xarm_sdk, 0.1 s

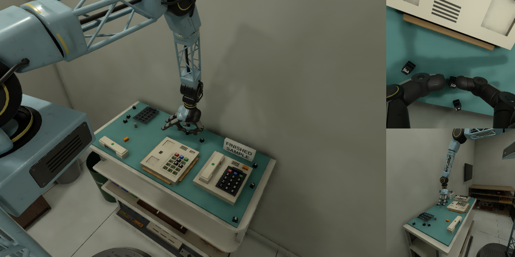R 726 -123 56, 1 6 -100, -10 99 6, 14, tips 0 -20 158, 30 124 157, 0 17 160, -30 124 157. Base. Camera -98 -452 896, 69 25 -68, 37 -93 3
arm.set_servo_cartesian([726.0, -123.2, 56.3, 176.7, 0.6, -174.5])
arm.set_gripper_position(77)
arm.move_thumb(0.0, -19.7, 158.2)
arm.move_index(30.3, 124.4, 157.1)
arm.move_middle(0.0, 17.5, 160.3)
arm.move_ring(-30.3, 124.3, 157.1)
base.move(0.0, 0.0, 0.0)

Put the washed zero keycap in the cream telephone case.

arm.set_servo_cartesian([751.4, -113.7, 53.1, 176.4, 0.2, -186.0])
arm.set_gripper_position(78)
arm.move_thumb(0.0, -19.6, 158.3)
arm.move_index(30.3, 124.0, 157.9)
arm.move_middle(0.0, 17.6, 160.2)
base.move(0.1, 0.0, 0.0)
